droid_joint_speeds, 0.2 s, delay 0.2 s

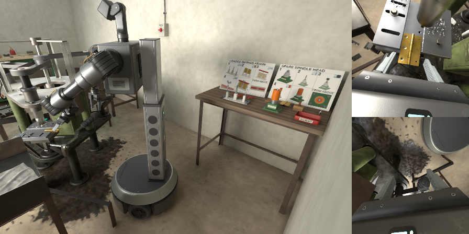R joints 89 26 -125 122 -52 -23 119, 401 -170 752, 8 12 -99, -86 51 0, 82. L joints 55 6 -91 72 -36 -67 -49, 613 30 680, 67 9 -74, 15 -99 1, 74. Torso joints 690. Base. Camera -327 1132 1330, 5 -90 -44, -100 -6 0

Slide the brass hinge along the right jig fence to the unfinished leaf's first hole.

[-0.18, -0.47, 0.12, -0.42, -0.05, 0.06, 0.14, 0.25, 0.24, 0.18, -0.37, 0.15, 0.24, 0.49, -0.33, 0.88, 0.000, 0.000, 0.000, 0.00]
